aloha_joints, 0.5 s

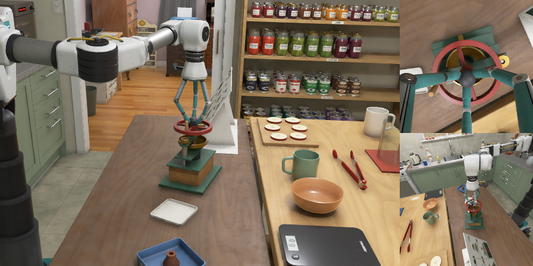R joints 84 21 -80 82 83 -97 41, 658 -60 218, 0 0 -100, 95 33 0, 21, tips 0 -17 198, 16 8 199, -14 9 199. Torso joints 475. Base. Camera 564 -1395 700, 8 93 -37, 100 -8 3
[1.474, 0.369, -1.403, 1.423, 1.456, -1.690, 0.708, 0.12, 0.000, -0.017, 0.198, 0.016, 0.008, 0.199, -0.014, 0.009, 0.199, 0.475, 0.000, 0.000, 0.000]

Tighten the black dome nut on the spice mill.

[1.451, 0.365, -1.365, 1.427, 1.426, -1.712, 1.606, 0.04, 0.000, -0.006, 0.196, -0.005, 0.003, 0.192, -0.001, -0.002, 0.193, 0.475, 0.000, 0.000, 0.000]
